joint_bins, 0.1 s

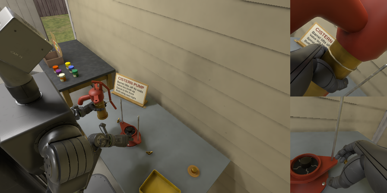R joints -25 3 -41 126 -53 -67 91, 347 -31 129, 43 32 -84, 74 -66 12, 44, tips 13 11 105, 20 67 106, 5 68 105, -8 34 56, -18 33 50. L joints -32 56 -35 133 100 52 14, 347 191 214, 74 -67 -11, -67 -74 1, 31, tips 12 -18 102, 16 -67 106, 4 -58 105, -10 -64 102, -25 -79 90. Torso joints 805. Base. Camera 83 -470 893, 51 56 -66, 76 -65 4

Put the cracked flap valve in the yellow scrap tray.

138 125 126 119 130 124 130 138 128 128 128 128 128 128 128 128 128 128 128 128 128 128 128 128 128 128 127 127 128 129 53 128 128 128 128 128 128 128 128 128 128 128 128 128 128 128 128 128 128 128
